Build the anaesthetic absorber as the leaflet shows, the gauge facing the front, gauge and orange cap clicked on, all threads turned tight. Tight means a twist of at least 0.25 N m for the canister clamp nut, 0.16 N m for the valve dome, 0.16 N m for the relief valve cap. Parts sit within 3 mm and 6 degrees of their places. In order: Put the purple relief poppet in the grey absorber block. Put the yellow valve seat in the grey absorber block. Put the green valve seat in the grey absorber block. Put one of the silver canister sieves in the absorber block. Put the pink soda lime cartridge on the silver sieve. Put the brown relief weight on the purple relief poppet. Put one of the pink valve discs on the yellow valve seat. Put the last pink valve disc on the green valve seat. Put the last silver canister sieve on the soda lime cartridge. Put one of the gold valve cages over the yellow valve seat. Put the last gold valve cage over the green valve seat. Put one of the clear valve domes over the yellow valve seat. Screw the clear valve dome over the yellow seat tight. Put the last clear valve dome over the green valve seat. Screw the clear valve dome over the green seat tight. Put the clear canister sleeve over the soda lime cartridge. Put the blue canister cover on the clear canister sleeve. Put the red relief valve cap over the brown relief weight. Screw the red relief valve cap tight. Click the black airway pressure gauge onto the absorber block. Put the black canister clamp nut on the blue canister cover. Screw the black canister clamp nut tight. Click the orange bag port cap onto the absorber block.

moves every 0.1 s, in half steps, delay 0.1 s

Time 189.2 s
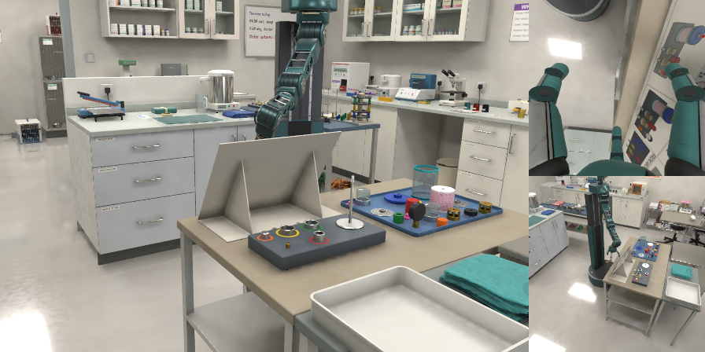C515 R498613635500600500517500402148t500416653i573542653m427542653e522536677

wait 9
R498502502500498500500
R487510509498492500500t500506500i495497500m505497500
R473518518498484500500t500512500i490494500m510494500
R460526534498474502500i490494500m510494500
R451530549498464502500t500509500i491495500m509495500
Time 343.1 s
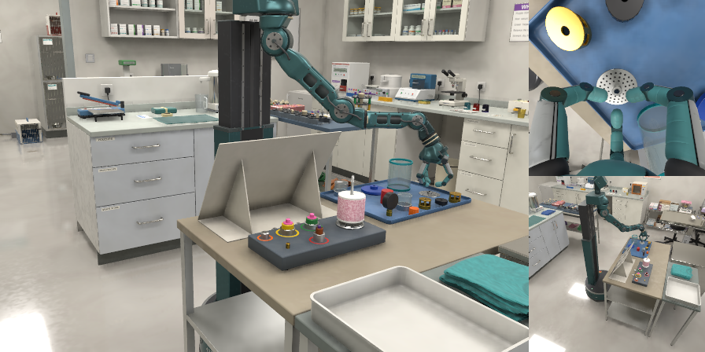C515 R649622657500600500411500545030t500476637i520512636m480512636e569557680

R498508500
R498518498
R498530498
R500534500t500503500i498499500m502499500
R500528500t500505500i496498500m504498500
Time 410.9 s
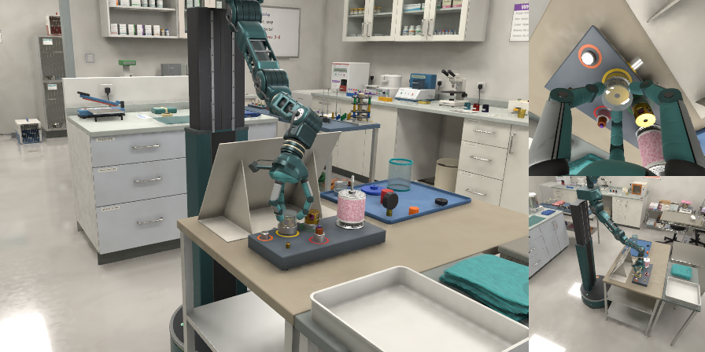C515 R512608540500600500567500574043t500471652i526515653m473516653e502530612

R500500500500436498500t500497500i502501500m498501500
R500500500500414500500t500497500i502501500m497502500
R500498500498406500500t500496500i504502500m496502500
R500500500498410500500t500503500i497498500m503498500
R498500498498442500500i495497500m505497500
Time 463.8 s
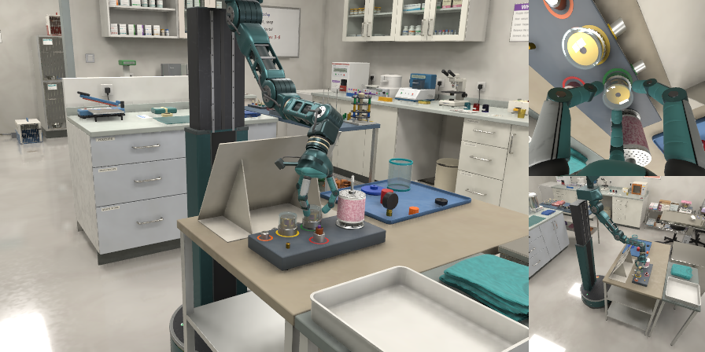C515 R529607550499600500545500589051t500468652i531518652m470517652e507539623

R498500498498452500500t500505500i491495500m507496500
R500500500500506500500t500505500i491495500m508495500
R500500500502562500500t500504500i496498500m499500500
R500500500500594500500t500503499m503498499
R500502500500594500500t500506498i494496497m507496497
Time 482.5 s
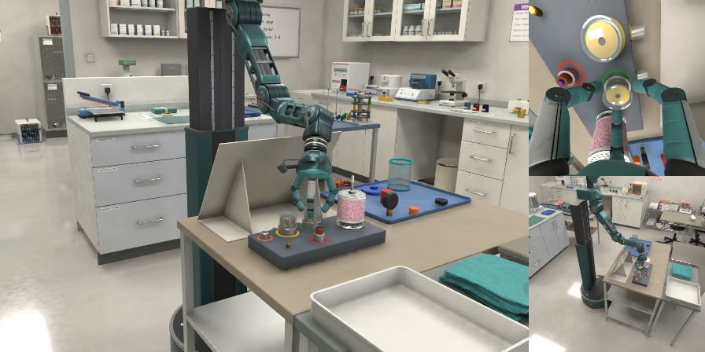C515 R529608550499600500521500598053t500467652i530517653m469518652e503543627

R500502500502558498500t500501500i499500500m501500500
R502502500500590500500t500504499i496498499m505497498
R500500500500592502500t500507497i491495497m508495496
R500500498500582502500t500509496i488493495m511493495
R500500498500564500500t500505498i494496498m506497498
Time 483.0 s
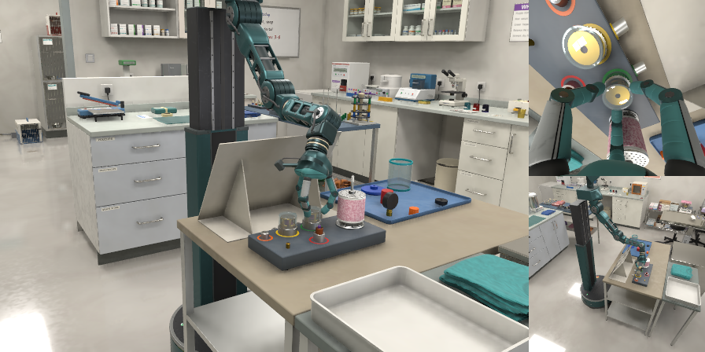C515 R529608550500600500549500587044t500471653i527515653m473516652e508537622

R502498500498534500500t500499501i500500501m500500501
R502498498500494500500t500498501i501501500m498501501
R502498498500454500500t500497500i502501500m498501500
R500500500500426500500t500497500i502501500m497502500
R498502502500408500500t500497500i502501500m497502500
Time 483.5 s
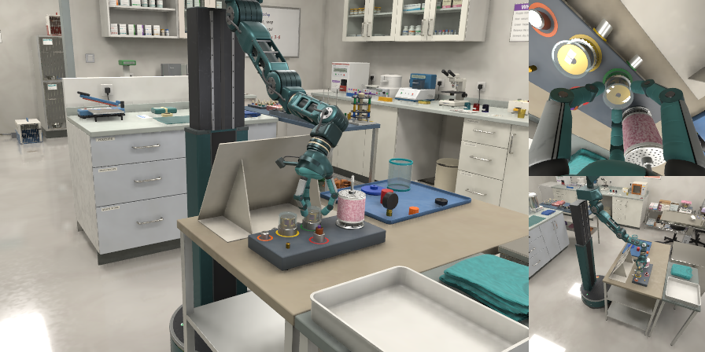C515 R529608550500600500567500574047t500470653i529517653m472516653e511533619

R498500500500398500500t500501500i498499500m501499500
R498500500498424500500t500505500i495497500m505497500
Rm505497500
R500502500500524500500t500505500i495497500m505497500
R500502500502576500500t500502499i496498498m504498498
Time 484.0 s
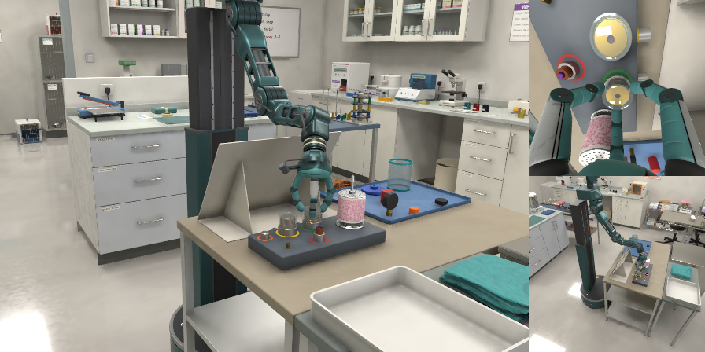C515 R529608550500600499507501600045t500471653i527515653m472516653e502544627

R500502500500594500500t500505498i492496497m508495497
R500500500500588500500t500509496i488493495m512493495
R500500498500578500500t500508497i490494496m510494496
R502500498500552502500t500503499i496498499m504498499
Rt500499500i501500500m499500500
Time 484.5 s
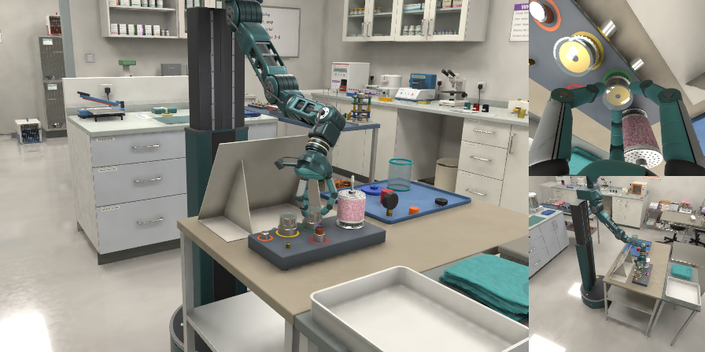C515 R529608550500600500571500571042t500472652i526515653m473515652e511533618

R502498498500478500500t500498500i501501500m498501500
R500498498500442498500t500497500i502501500m498501500
R500500500500422500500t500497500i501501500m497502500
R500500502500408500500t500495500i503502499m496503500
R498500500500404500500t500503500i496498499m502499500
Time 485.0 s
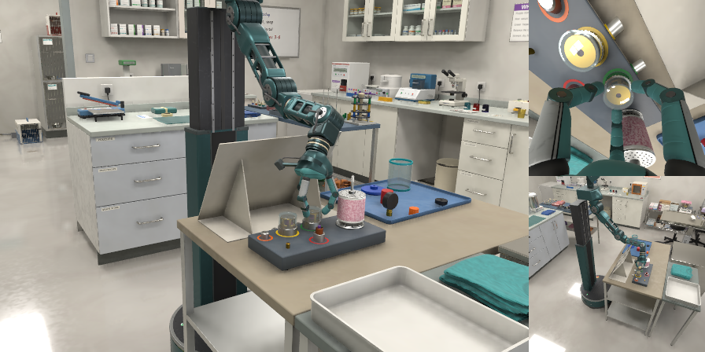C515 R529608550500600500551500586048t500469652i529517653m471517652e508538622

R496500500498436500500i495497499m504498500
R498500498498482500500i496498500m509495500
R500502500500540500500t500505500i501500500m504498500
R502502500502584500500t500502499i497498499m504498499
R500502500500594500500t500506498i492495497m507496497
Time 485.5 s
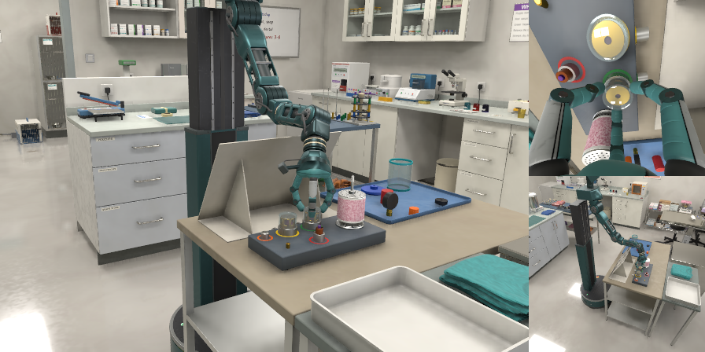C515 R529608550500600500519500598045t500471653i527516653m472516653e504543626

R500500500500582502500t500508496i487493495m510494495
R500500500500570500500t500506498i491495497m507496497
R500498500500544500500t500501500i498499500m502499500
R500498500500512500500t500499501i501501501m499501501
R502500498500472500500t500498500i502501500m498501500
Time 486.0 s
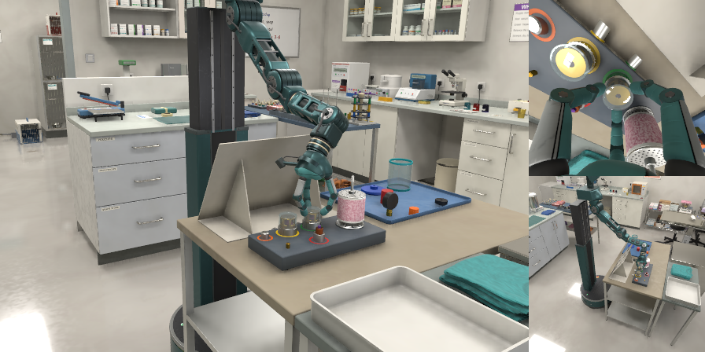C515 R529608550500600500576500565043t500472652i527515652m473515652e512530616

R500500500500438500500t500497500i502501500m498501500
R500500500500418500500t500497500i502501500m497502500
R500500502500404500500t500496500i504502500m496502500
R498500500498408500500t500504500i496498500m504498500
R496500498498444500500
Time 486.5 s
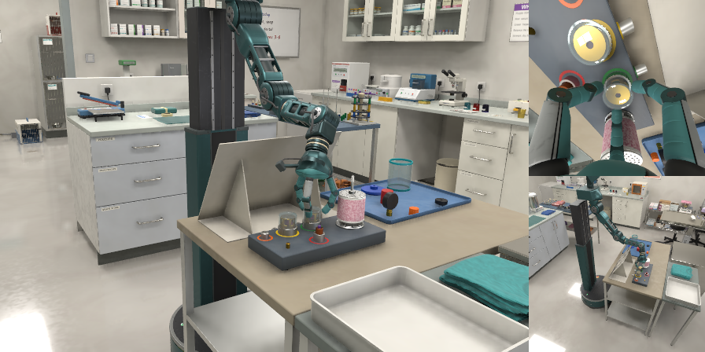C515 R529608550499600500531500595051t500468652i530517653m470517653e505541625

R498500498500494500500i495497500m505497500
R500502500502552500500t500501500i495497500m500500499
R500502502500588500500t500502500i497498499m504498499
R500500500498592500500t500506498i493496497m508495497
R502500500500582500500t500509497i489494496m513493496
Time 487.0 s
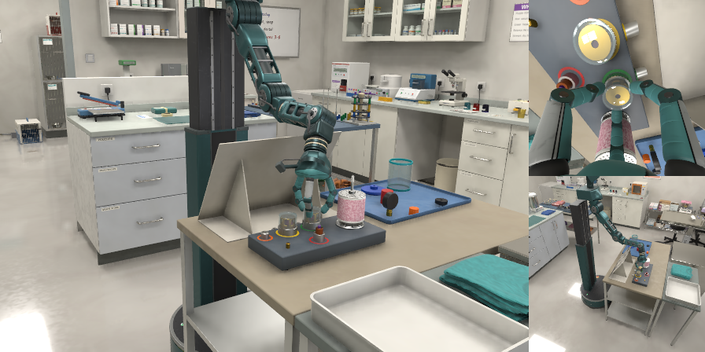C515 R529608550500600500540500592044t500471653i526515653m472516653e506540624

R502500498500566500500t500509496i488493495
R502498498500538502500
Rt500508497
R502498498500502500500
hold
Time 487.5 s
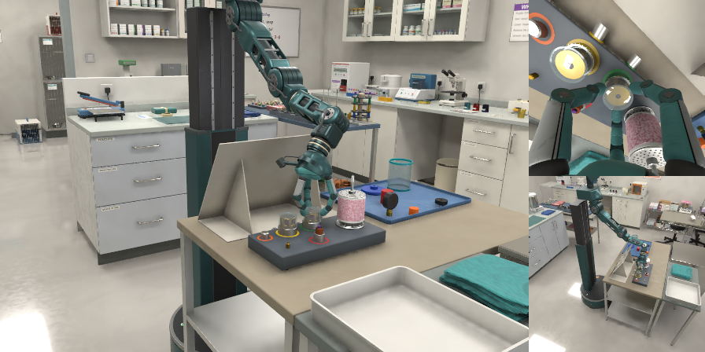C515 R529608550499600500577501564042t500473652i526515652m473515652e513529616

Rt500505498i492496497m507496497
Rt500501500i498499500m502499500
R502498498500490500500t500499500i501500500m499500500
R502500498500462500500t500499500i501501500m499501500
R500500500500434500500t500498500i501501500m498501500
R498500502500416500500t500498500i501501500m497502500
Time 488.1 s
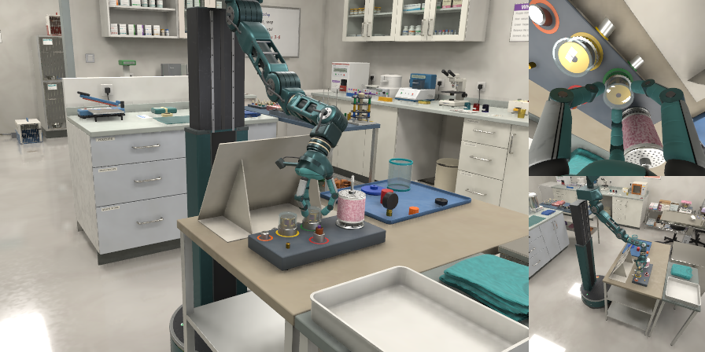C515 R529608550500600500564500576046t500471652i529516653m472516652e511532618

R498500502500402500500t500494500i503502500m496502500
R498500500498414500500t500505500i499499499m504497500
R498500498498452500500t500505500m504497500
R500502500500506500500t500505500i499499500
R500502500502562500500i498499499m502499499
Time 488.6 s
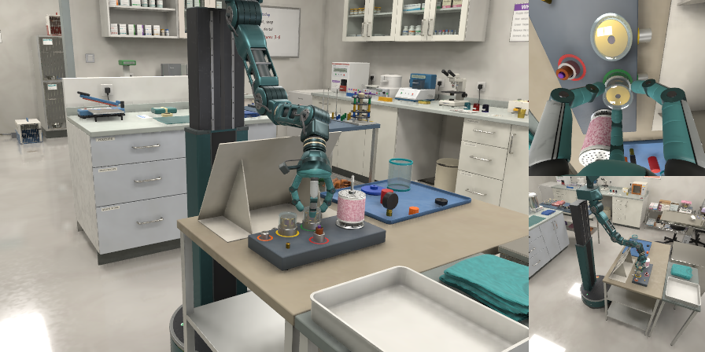C515 R529608550500600499508501600046t500472653i528516652m472516653e502544627

R500502502502590500500t500504498i494497498m507496497
R500500500500590500500t500508497i490494497m510494496
R500500500500580502500t500509497i489494497m511494496
R500498500500562502500t500505498i495497498m505497498
R500498500498532500500t500500501i500500499m500500501
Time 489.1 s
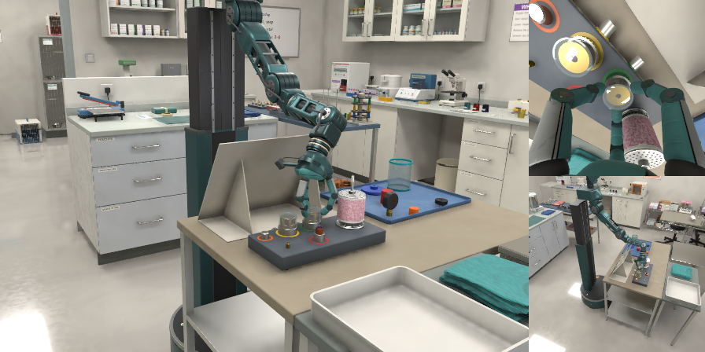C515 R529608550500600500568500574043t500472652i527516652m474515652e511533619

R500498500500494500500t500498500i501501500m498501500
R500498500500456500500t500497500i502501500m498501500
R500500500500430500500t500497500i502501500m497501500
R498500502500412500500t500497500i503502500m497502500
R500500500500400498500t500499500i501500500m500500501
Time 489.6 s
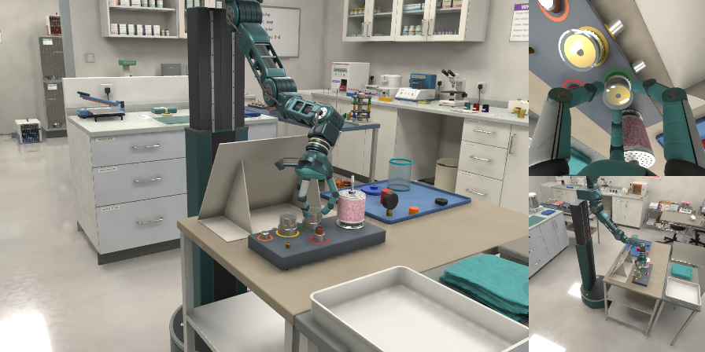C515 R529608550499600500549500587049t500469653i530517652m471516652e509537621

R498500498498420500500t500505500i495497501m504498500
R498500498498462500500i491495501
R498502500500518500500t500505500m505497500
R500502502502572500500t500501499i499499499m502499499
R502502502500592500500t500504498i496498497m507496497
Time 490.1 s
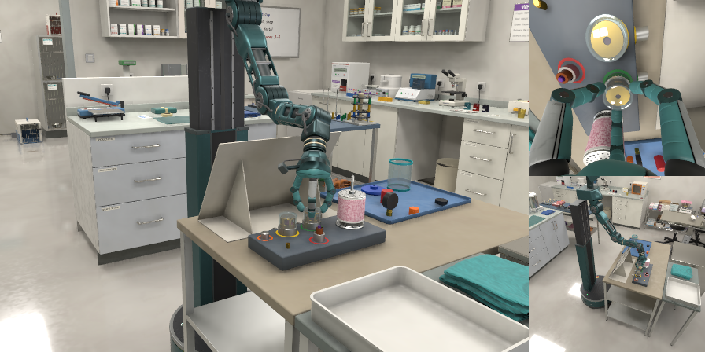C515 R529608550500600500520500598044t500471653i527515654m472516653e503544627

R502502500500586502500t500508497i491495496m511494496
R500500500500578500500t500510497i489494496m511493496
R500498500500558500500t500504499i495497499m505497499
Rt500499500i500500501m499501500
R502500500500486500500t500498500i501501500m498501500
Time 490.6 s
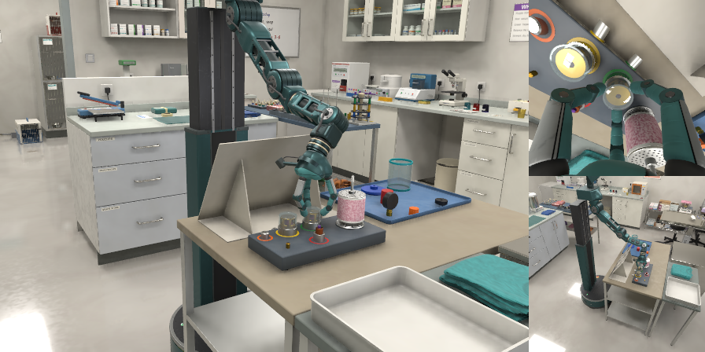C515 R529608550500600500577500564043t500472652i527516653m473515652e512530617

R502500500500448500500t500497500i502501500m498501500
R500500500500426500500t500497500m497502500
R498500500500410500500t500496500i503502500m496502500
R498500500500400500500t500502500i498499500m501499500
R498500500498428500500t500505500i495497500m504498500
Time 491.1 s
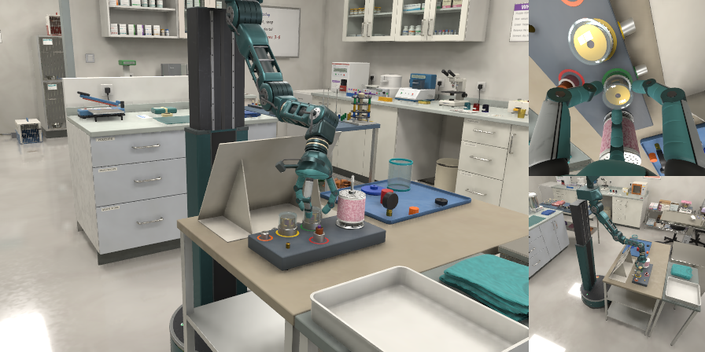C515 R529608550500600500529500596052t500467652i530517653m470518652e506540624

R498500498498472500500t500505500i495497500m507496500
R498502500500530500500t500505500i495497500m504498500
R500502500502576500500t500502499i497498499
R500500500500592500500t500505498i493496497m507496497
R500500500500584502500t500509496i488493495m511494495
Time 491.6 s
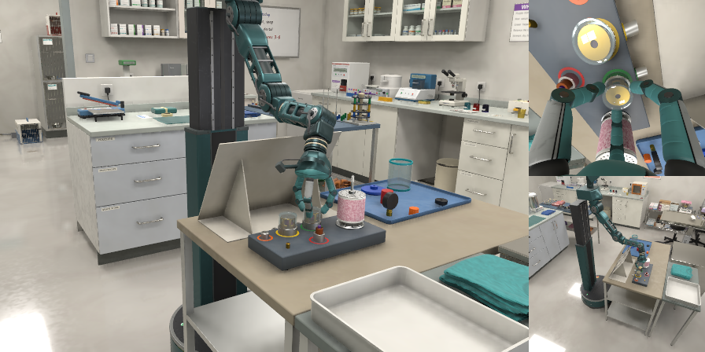C515 R529608550500600500540500591044t500471653i527516653m472516653e505541625

R502500498500576502500t500508497i489494496m510494496
R500500498500552500500t500503499i495497499m504498499
R500498500500522500500t500499501i501500501m499501501
R502498498500482500500t500498501m498501501
R502500498500446500500t500497500i502501500m498501500
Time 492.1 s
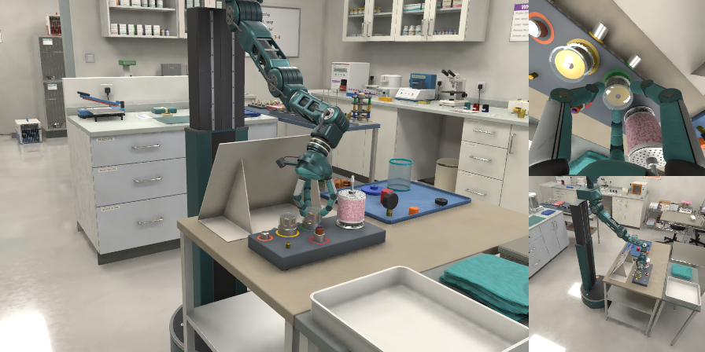C515 R529608550499600500576500565045t500471653i527516653m472516653e513529616

R500502500500424500500i502501499m497502500
R498500502500408498500t500496500i503502499m496502500
R498500500500402498500t500503500i496498499m503498500
R498500498498432500500t500505500i495497500m505497500
R500500498498476500500
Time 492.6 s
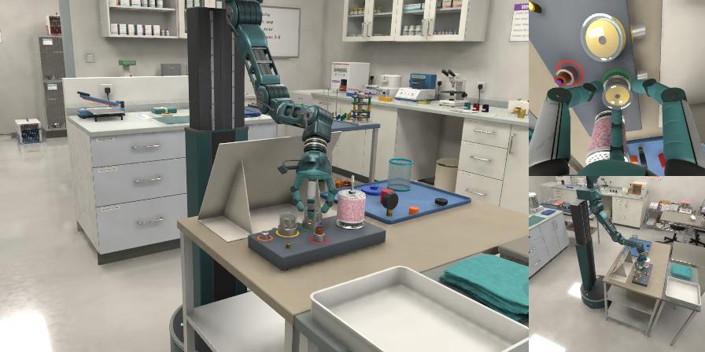C515 R529608550500600500512500599048t500469653i529517653m471517653e504543626

R500502500500534500500t500501499i499499499m502499499
R500502502500578500500t500504498i494497497m506497497
R500502500500592500500t500507497i490494496m510494496
R500500500500584502500t500509497i488493496m512493496
R500498498500574502500t500508498i490494497m509495497
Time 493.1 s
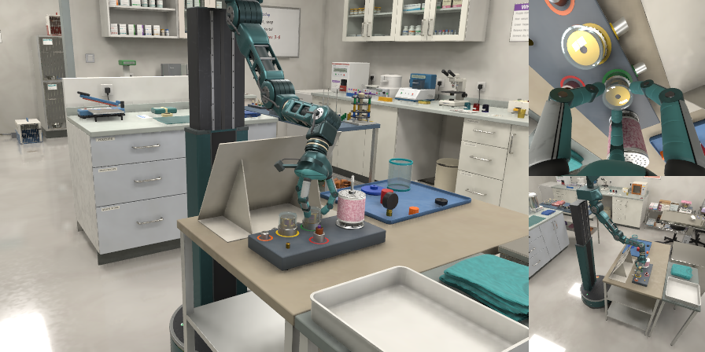C515 R529608550500600500555500583043t500472652i526515652m473515652e507539623

R500498498500550500500t500503499i496498499m504498499
Rt500499500i501500500m499500500
R500498498500480500500t500498500i501501500m498501500
R500498500500444500500t500497500i501501500m498501500
R500500502500424500500t500497500i501501499m497502500
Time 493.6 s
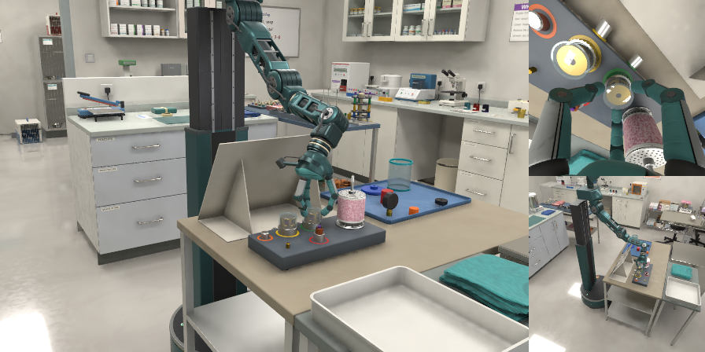C515 R529608550499600500569500573047t500470652i529517653m472516652e512531617

R500502502500410498500t500496500i502501499m497502500
R500502500500402498500t500502500i498499500m502499500
R498500498498432500500t500504500i496498500m504498500
R498498498498478500500i497498500
R498502500500534500500t500504500i496498500m504498500
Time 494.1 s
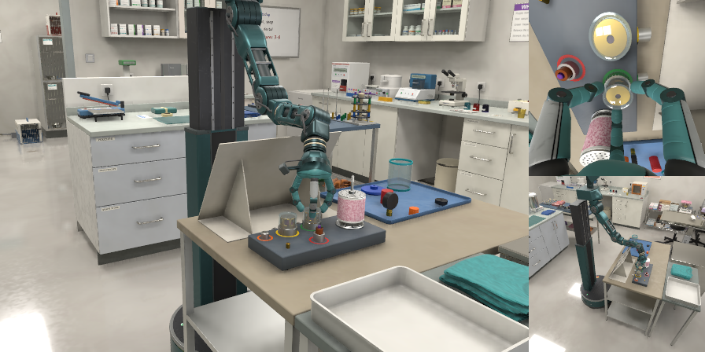C515 R529608550500600500507500600046t500470652i528516652m472516652e503544627

R500502500500578500500t500501500i498499500m502499500
R500500500500590502500t500504499i495497499m507496498
R500500500500582502500t500507497i490495496m511494496
R500500498500574500500t500508497i490494496
R500500498500552500500t500503499i496498499m504497499
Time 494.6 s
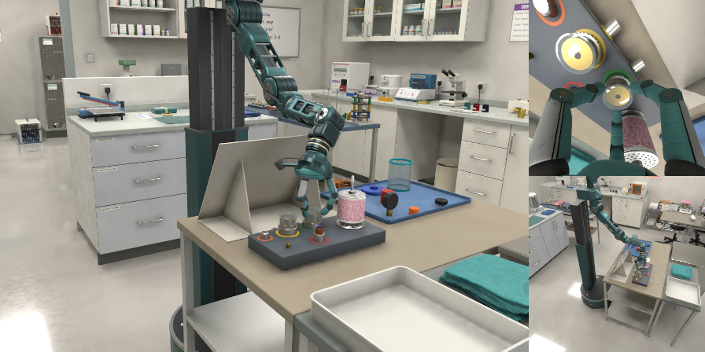C515 R529608550500600500566500575043t500472652i526515652m473515652e509536621

Rt500499501i501501501m499501501
R502498498500482500500t500498501m498501501
R502500498500448500500t500497500i502501500m498501500
R500502500500428500500t500497500i502501500m497502500
R498500502500410500500t500495500i503502500m496502500
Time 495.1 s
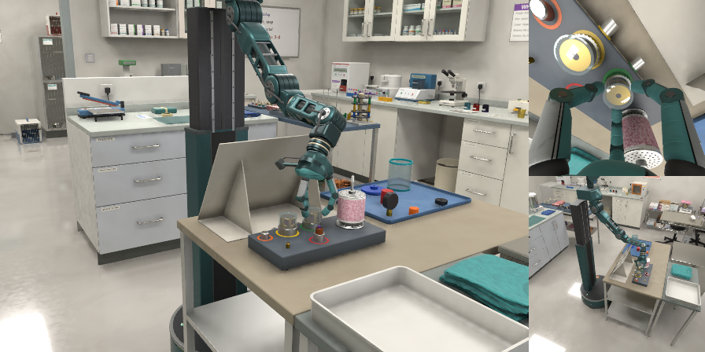C515 R529608550500600500559500580048t500469653i529517653m472516653e510534619

R498500502500400500500t500502500i497498499m503498499
R498500500498428500500t500505500i494497500m505497500
hold
R500502500500528500500t500505500i495497500m501500500
R500502500502576500500t500503499i496498498m505497498
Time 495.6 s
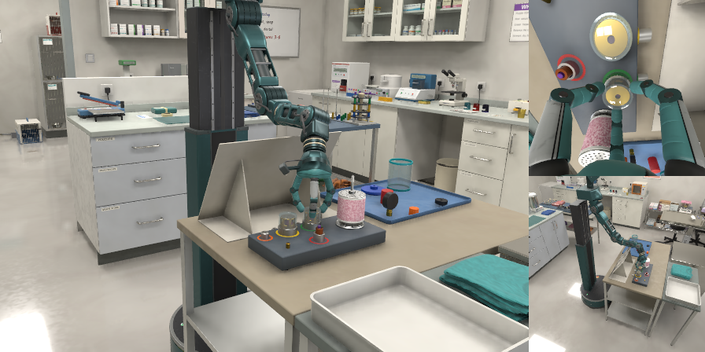C515 R529608550500600499509501600045t500471653i527515653m472516653e502544627

R500502500500590500500t500506497i492496496m509495496
R500500500500582500500t500509496i488493494m513492494
R500500498500576500500t500508497i489494496m512493496
R500498498500556502500t500504499i495497498m505497498
R502498498500526502500t500499501i500500501m499500501
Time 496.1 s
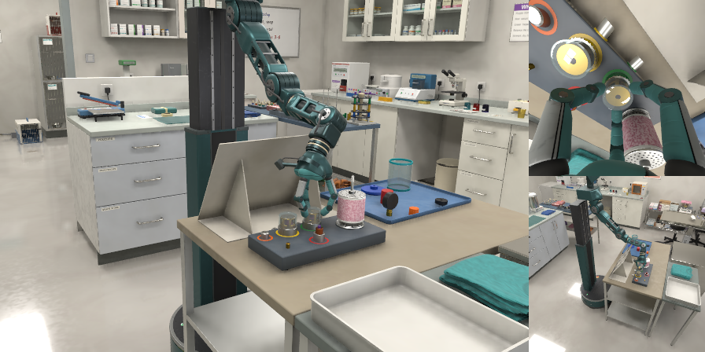C515 R529608550500600500573500568042t500472652i526515652m473515652e511533618

R502498498500486500500t500498500i501501500m499501500
R502498498500450500500t500498500i502501500m498501500
R500500500500428500500t500498500i501501500m497502500
R498500500500414500500t500497500i502501500m496502500
R498502502500400500500t500501500i499499500m501499500
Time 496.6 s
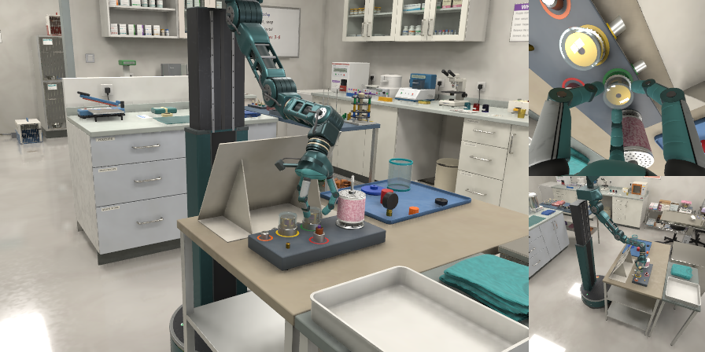C515 R529608550500600500547500588049t500469653i529517653m471517652e509537622

R498500500498424500500t500505500i495497500m504497500
R498500498498466500500t500505500
Rt500505500i495497500m504498500
Rt500502499i496498498m504498499
Rt500505498i492495496m508495497
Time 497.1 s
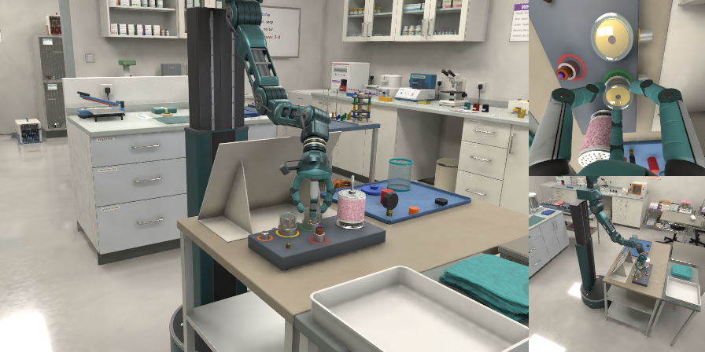C515 R529608550500600499506501600045t500472653i527516654m472516653e502544627

Rt500508497i489494495m511494496
Ri488493495m512493495
R500500500500530500500t500514494i482490492m518490492
R500500502502572500500t500517493i478487490m522487490
R500500500500590500500
R502500500500584502500m522487490
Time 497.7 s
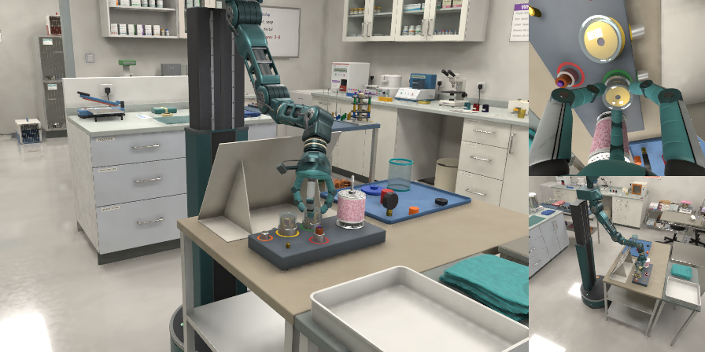C515 R529608550500600500530500595042t500473652i525515652m473516652e505542625

R502498500500576500500i478488490
R502498500500558500500t500508497i488494496m511493496
R500500500500494500500t500499500i499500500m500500501
Rt500498500i501500500m499500500
Rt500497500i501500500m499501500
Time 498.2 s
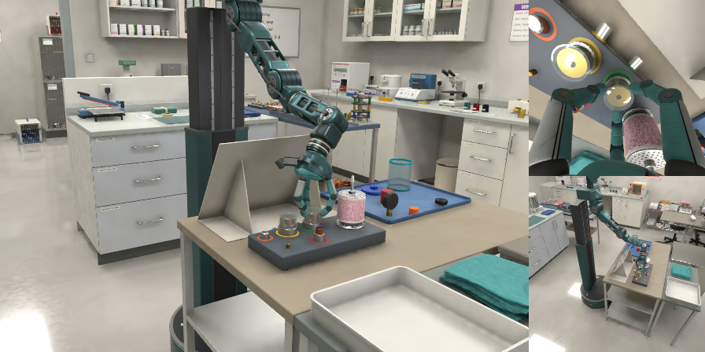C515 R529609550499600500569500572042t500474652i527515653m473516652e511532618

Rt500497500i501501499m499501499
Rt500497500i502501499m498501499
Rt500494501i504502500m496502500
Rt500495500m497502500
R502500500t500496500m499500500
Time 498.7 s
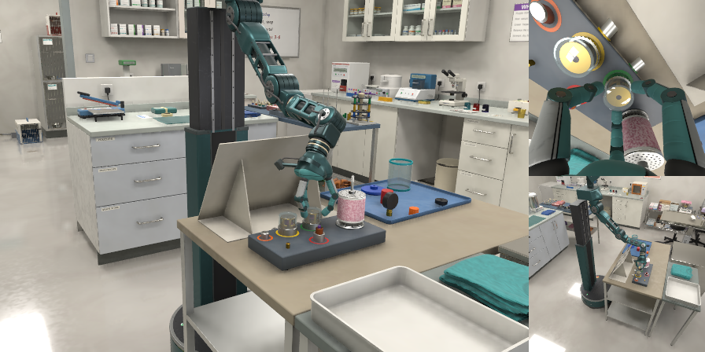C515 R529609550499600500566500575050t500468652i529517652m470517652e510534619

hold
hold
hold
R500500500500494498500
R500500500500484498500t500501500i498499500
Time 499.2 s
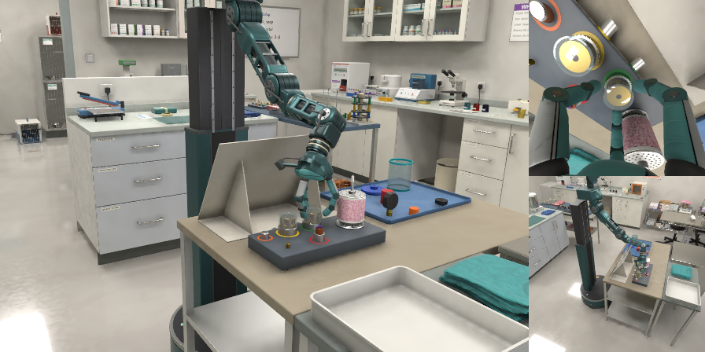C515 R529609550500600500566500575055t500464652i531518653m469518652e510534619

R500500502500486500500t500507500i493496500m506497500
Rt500508500m507496500
R500500500t500504499i494497498m506497499
Rt500508497i488493495m512493496
Rt500513494i480489490m519489491
